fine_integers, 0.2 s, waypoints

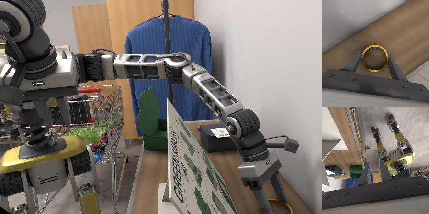R 411 53 291, -45 14 -88, -29 -96 0, 24. L 598 476 30, 41 11 -91, 27 -96 0, 69. Base. Camera 902 35 423, -86 44 -27, 47 88 -7
41126,5291,29119,-29459,4380,7410,2352,59784,47587,2955,-29842,-4069,-6621,6880,0,0,0

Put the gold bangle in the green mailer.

41124,5292,29121,-29454,4375,7406,2352,59401,47474,4406,-29830,-4070,-6603,6393,0,0,0
